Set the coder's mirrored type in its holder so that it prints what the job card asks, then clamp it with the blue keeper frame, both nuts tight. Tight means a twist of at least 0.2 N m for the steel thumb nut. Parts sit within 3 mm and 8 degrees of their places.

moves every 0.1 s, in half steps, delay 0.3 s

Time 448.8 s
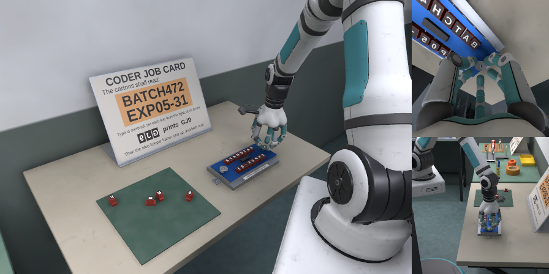C533 R561635457500600500575500566031t500477647i523493646m514519647r486520647l477493646e566498388

R501498498500396500500
R499498497500396500500
R498500499500396500500
R500500500500398500500
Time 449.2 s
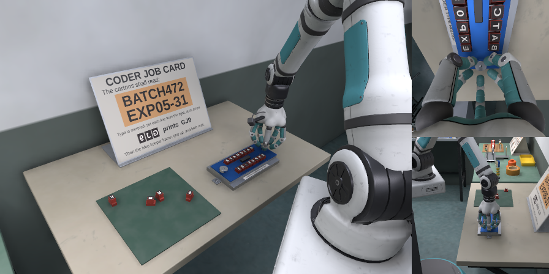C533 R561635457500600500507500600031t500477647i523493646m514519647r486520647l477493646e566498388

R501498498500398500500
R501498498500396500500
R501498498500396500500
R501498498500396500500
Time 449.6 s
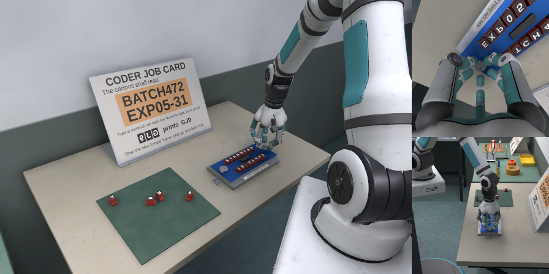C533 R561635457500600500436500577031t500477647i523493646m514519647r486520647l477493646e566498388

R501498498500396500500
R499500497500396500500
R499500497500396500500
R501502498502396501500
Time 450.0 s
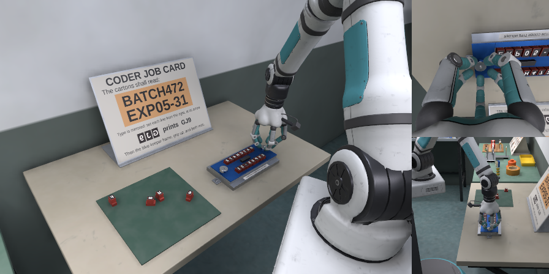C533 R561635457500600500400500509031t500477647i523493646m514519647r486520647l477493646e566498388

R501504498502396501500
R501506498500398500500
R501506498500398500500
R501506498500406500500
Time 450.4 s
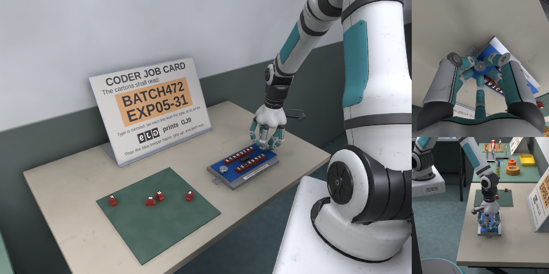C533 R561636457500600500423500437031t500477647i523493646m514519647r486520647l477493646e566498388

R501502498500442500500
hold
hold
Rt500501500m500499500
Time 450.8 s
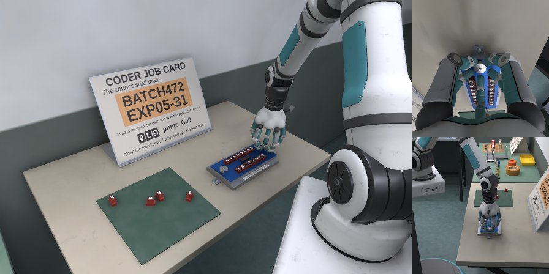C533 R561637457500600499482499402031t500477647i523493646m514519647r486520647l477493646e566499389

R499500497t500504500i497501501m497496500r502496500l503501501
Rt500505500i496501501m497495500r503496500l504501501
R501500498t500506500i495501500m496495500r503495500l505502500
R501500498500506500500t500500499i494502499m496495499r504495499l506502499
R501500498500542500500i494502499m499499499r501499499l502501499
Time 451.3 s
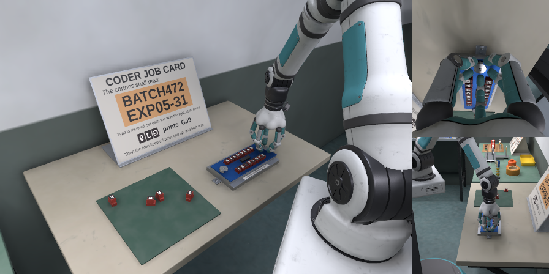C533 R561638457500600500485500401027t500479647i522493647m512517647r487518647l478493647e566499389

R501500498500582500500t500505498i497501498m497496497r503497498l504501498
R501500498500602500500t500517492i483506489m487483488r511484489l520506488
R501500498500604500500t500526485i470511477m479472476r519472477l533509476
R499500497500604500500t500529480i465512470m475468467r523467468l539510468
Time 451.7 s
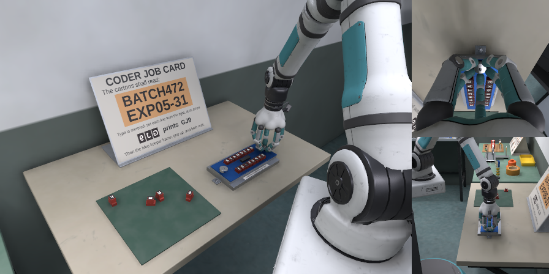C533 R561637457500600500464500407024t500479647i518494647m511515648r488516647l481494648e566499389

R501504498501604498500t500521485i470510475m479473472r520473474l533509473
R501504498500604500500t500522484i469511474m478472471r520473473
R501504498500604500500t500523483i469511473m478472470r521472472l534510471
R501504498500604500500i468511472r521472471l535510470
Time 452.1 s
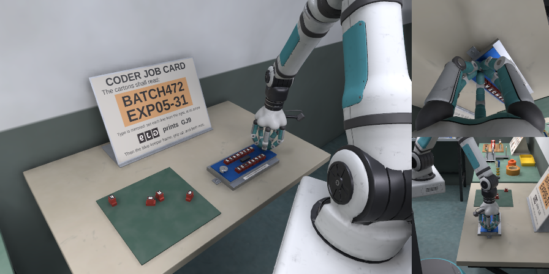C533 R561637457500600500409500459012t500487644i513495644m509511645r491512645l485496645e566499389

R501504498498604499500
R501504498498604499500
R501504498500602500500
R501504498500604500500
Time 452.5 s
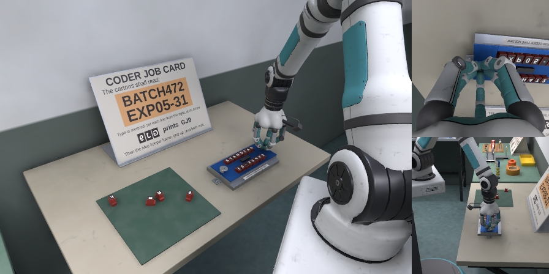C533 R560637457500600500406500534012t500487644i513495644m510511646r491512645l485496645e566499389

R501504498500604500500
R501504498500604500500
R502504496500604500500
R504504497500604500500
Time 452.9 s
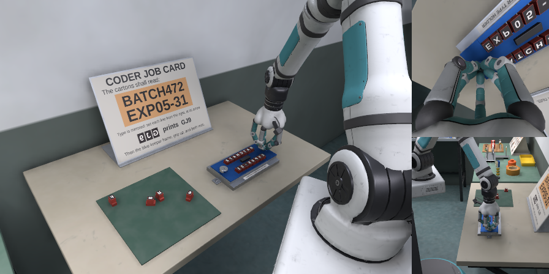C533 R560637457500600500466500594012t500487644i514495645m510511646r491512645l485496645e566499389

R502504496499604502500
R502504496499604502500
R502504496498604499500
R502504496498602499500
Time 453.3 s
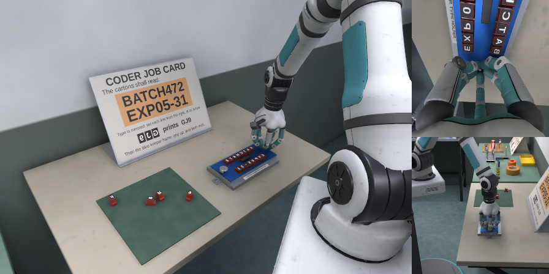C533 R560637457500600501532499595012t500487644i514495645m510511646r491512645l485496645e566499389

R502504496500604500500
R502504496500604500500
R502504496500604500500
R502504496500604500500
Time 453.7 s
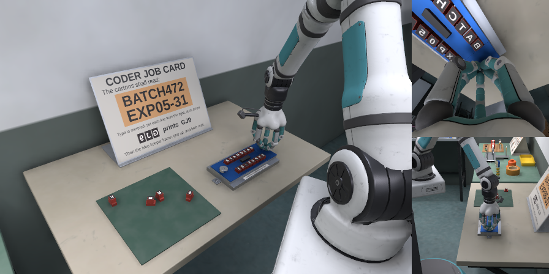C533 R561637457500600500589500545012t500487644i514495645m510511646r491512645l485496645e566499389

R502504496500604500500
R500504496500604500500
R500504496500604500500
R499504497500604500500
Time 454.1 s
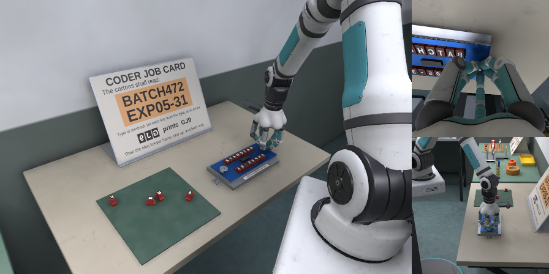C533 R561637457500600500595500469012t500487644i514495645m510511646r491512645l485496645e566499389

R499504497500594500500
R499504497500556500500
hold
hold
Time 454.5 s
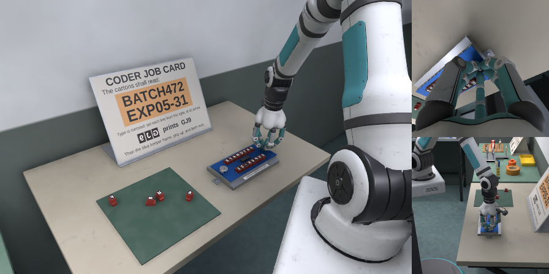C533 R561637457500600500547500412012t500487644i514495645m510511646r491512645l485496645e566499389

Rm477471469
R501500498t500520486i471510477m480474474r519475476l531509475
R501496498t500508494i486506490m489487488r510487489l516504489
R499492497t500494501i503500500m500503499r499502499l499499499
R499486497502492501500t500490502i509498502m504508501r495507501l493497501
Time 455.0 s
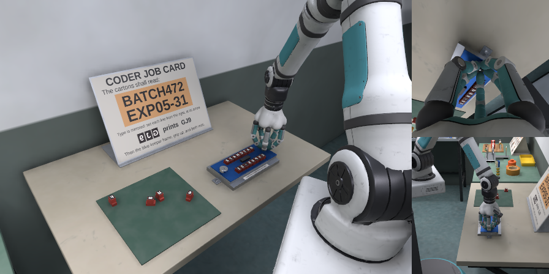C533 R561637457500600500532500405012t500487644i514495645m510511646r491512645l485496645e566499389

R501486498502458501500t500488503i510498502m505510501r494508502l492497501
R501492498500420500500t500493502m505507502r495506502l493497502
R501498498498400499500t500498501i503499501m502503501r498502501l497499501
R501500498500396500500
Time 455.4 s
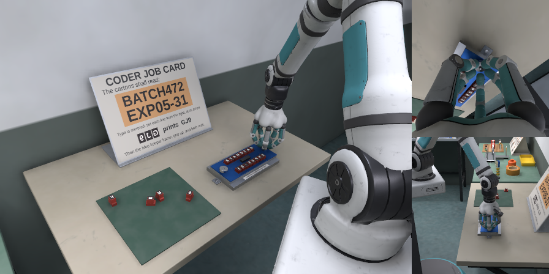C533 R561635457500600500545500410026t500478646i520493646m512517646r488517645l480494646e566498388

R501500498500396500500t500501500i499500500m500499500r501500500
R501498498500396500500
R499498497500396500500
R499498497500396500500
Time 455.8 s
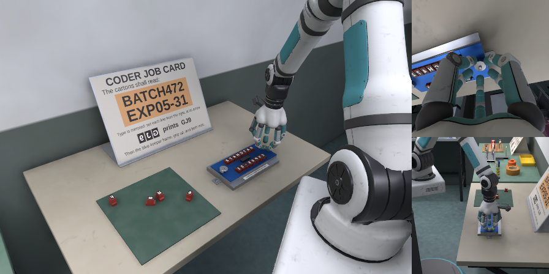C533 R561635457500600500594500466032t500476647i523492647m514520647r486519646l477493647e566498388

R501498498500396500500
R501498498500396500500
R501500498500396500500
R500500500500396500500
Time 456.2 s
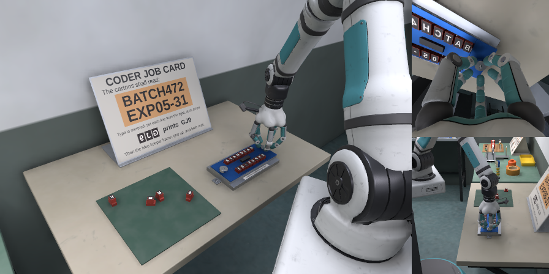C533 R561635457500600500591500542031t500476647i522492647m514519647r486519646l477493647e566498388

R500498500500398500500
R501498498500398500500
R501498498500396500500
R501498498500396500500
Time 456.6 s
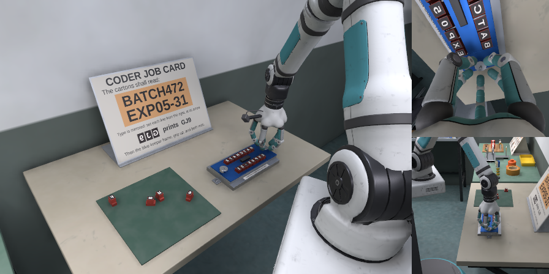C533 R561635457500600500536500593031t500476647i522492647m514519647r486519646l477493647e566498388

R499498497500396500500
R499498497500396500500
R501498498500396500500
R501500498500396500500
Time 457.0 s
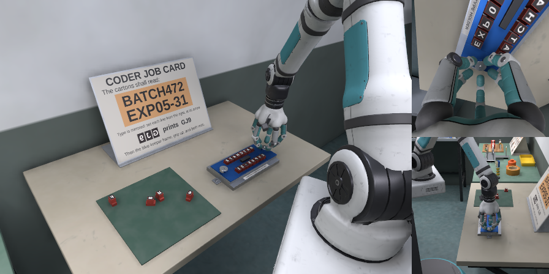C533 R561635457500600500460500592031t500476647i522492647m514519647r486519646l477493647e567498388

R501500498500396500500
R501498498501396498500
R501498498501396498500
R499498497500398500500
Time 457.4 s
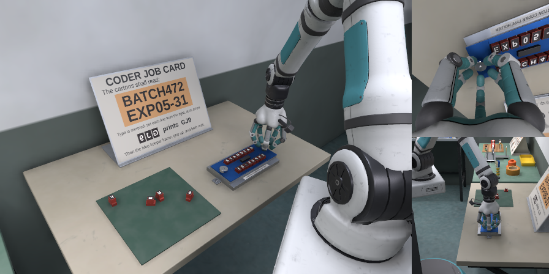C533 R561636457499600500407500537031t500476647i522492647m514519647r486519646l477493647e567498388

R499500497500398500500
R501502498500396500500
R501504498500396500500
R500506500500396500500
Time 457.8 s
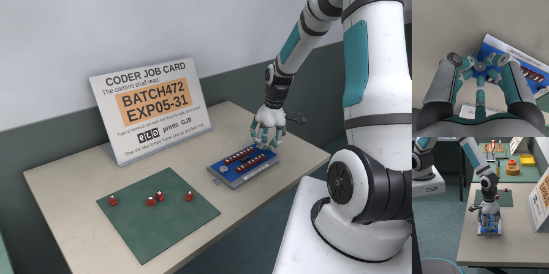C533 R561636457500600500407500462031t500476647i522492647m514519647r486519646l477493647e566498388

R501508498500396500500
R501506498500406500500
R501502498502444501500
hold
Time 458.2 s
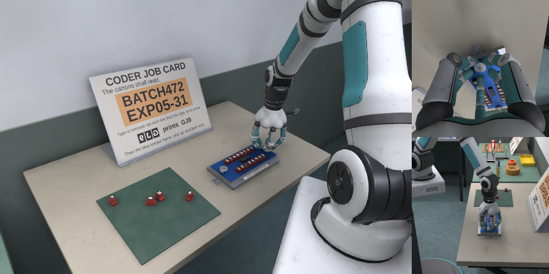C533 R561637457500600500461500408031t500476647i522492647m514519647r486519646l477493647e566499389

R501498498500498500500
hold
hold
R499500497t500503500i498501500m498499500r501499500l502501500
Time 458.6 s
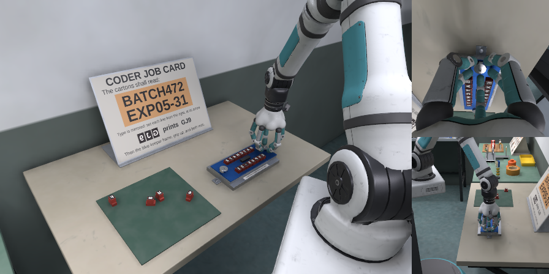C533 R561638457500600500485500401031t500476647i522492647m514519647r486519646l477493647e566499389

Rt500506500i495502500m497496500r502496500l505502500
Rr502496500
R501498498500508500500t500501500i495502500m497496500r503496500l505501500
R501500498500542500500t500500499i495502500m497496500r503496500
R501500498500580500500t500508496i492503496m495494496r504494496l508502496
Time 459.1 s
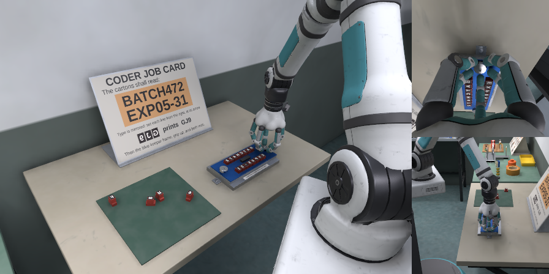C533 R561638457500600500485500401026t500480647i520493647m512517647r487517646l480494647e566499389

R501500498500600500500t500519490i478507485m486482486r513482486l523507485
R501500498500606500500t500527483i467512472m479472473r520472474l535510472
R501500498500604500500t500526482i467511472m479472472r520472473l536510471
R501504498500604500500t500520486i471510475m481475475r518475476l531509475
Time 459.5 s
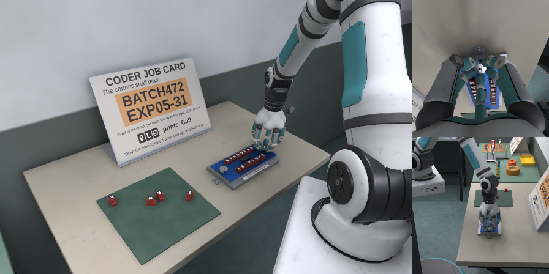C533 R561638457500600500447500415021t500481646i517494647m511514647r489515646l481495647e566499389

R501504498500604500500t500521485i470511474m480474474r519474475l532509474
R501504498500604500500t500522484i469511473m480474473r519473474l533509472
R501504498500604500500i468511472m479473472r520473473
R501504498500604500500
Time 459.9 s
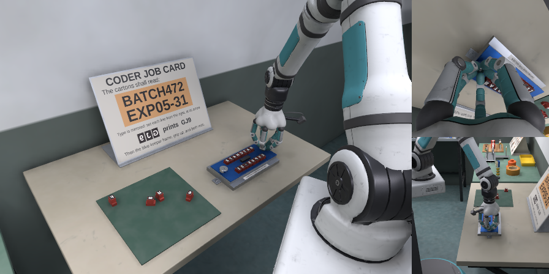C533 R561637457500600500403500477012t500487644i513495645m509512645r491512644l485496645e566499389

R501504498500604500500
R501504498500604500500
R501504498500604500500
R501504498500604500500
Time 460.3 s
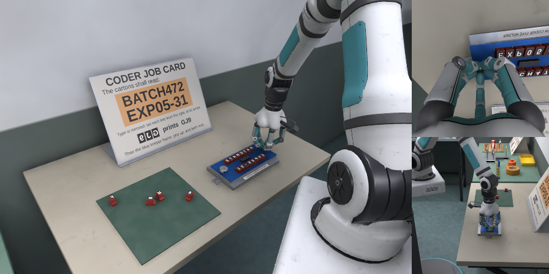C533 R561637457500600500414500551012t500487644i513495645m509512645r491512645l485496645e566499389

R501504498500604500500
R503504499500604500500
R503504499500604500500
R502504496500604500500
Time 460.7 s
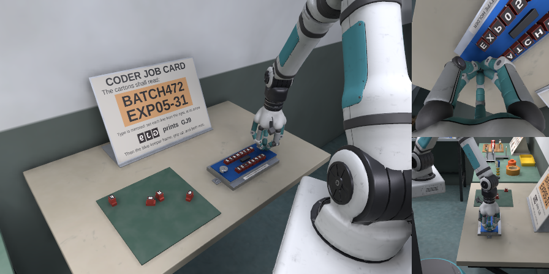C533 R560637457500600500475500597013t500487644i513495645m509512645r491512645l485496645e566499389

R502504496500604500500
R502504496500604500500
R502504496500604500500
R502504496500604500500
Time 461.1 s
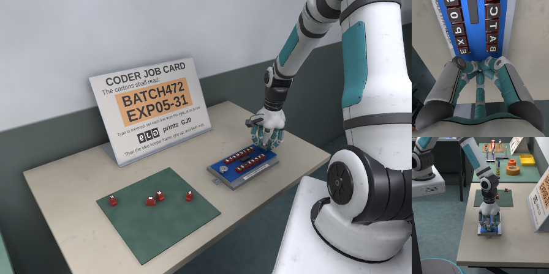C533 R560637457500600500550500587013t500487644i513495645m510512645r491512645l485496645e566499389

R502504496500604500500
R502504496500604500500
R502504496500604500500
R502504496500604500500
